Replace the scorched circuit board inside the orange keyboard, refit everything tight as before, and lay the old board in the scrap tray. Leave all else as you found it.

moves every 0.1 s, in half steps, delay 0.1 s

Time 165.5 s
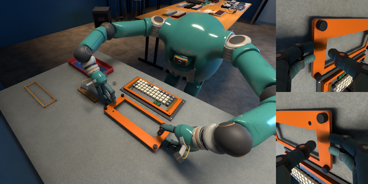C544 R472613358548578461440562550021t500481646i512518646m488518647e456571455 L528616312451578539438438548021t500519645i512481646m488481647e618578330

R529452508e496472516 L493450535i500517495
R542462535m500484495e486478545 L505460559m500517495
R555480564e479486570 L518478588
R562494580 L525492608
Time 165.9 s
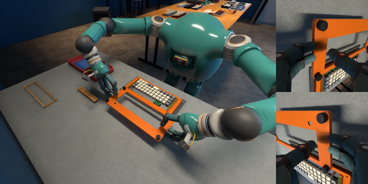C544 R477606368548578461440562550021t500481646i512518646m488518647e453566466 L532608321451578539438438549020t500519645i512482647m488482647e627575329

R565494583m500484494 L528492611
R565498583 L531496610
R563496582 L529494610i500517494m500517494
R559496573i500483495 L524494598
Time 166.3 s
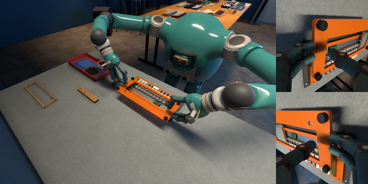C544 R486606388548579461439562550021t500481646i512519647m488519647e451563486 L541607341451579538439438549021t500519645i512481647m488481647e642572332

R551498558m500483494 L518494583
R541504535 L507502560
R530508511 L495510536
R522508496i500482494 L486508522i500518494
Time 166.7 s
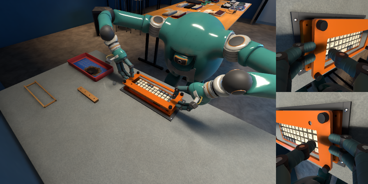C544 R492608398548579461439562550021t500481646i512519647m488519647e452561495 L546608352451578538439438549021t500519645i512481647m488481647e648570334

Rm500482493 L486502518
Ri500481494 L486498518504500505500
Lm500518493
R517496489
